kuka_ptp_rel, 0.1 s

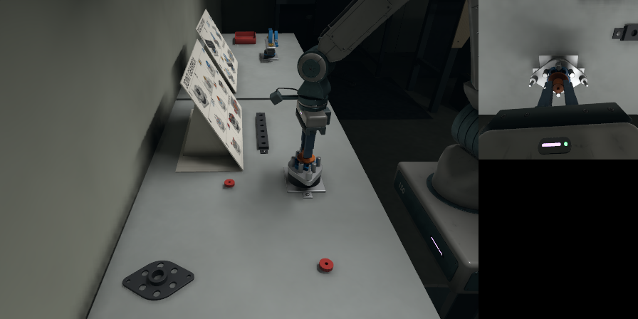R joints -10 16 -30 128 13 39 -34, 421 -106 99, 0 0 -100, 10 -100 0, 20. Torso joints 483. Camera 572 650 563, 2 -84 -55, -100 -2 -1

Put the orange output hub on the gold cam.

PTP_REL {A1 0.14, A2 0.34, A3 0.18, A4 0.08, A5 0.30, A6 -0.37, A7 -0.22}
GRIP(0.4)
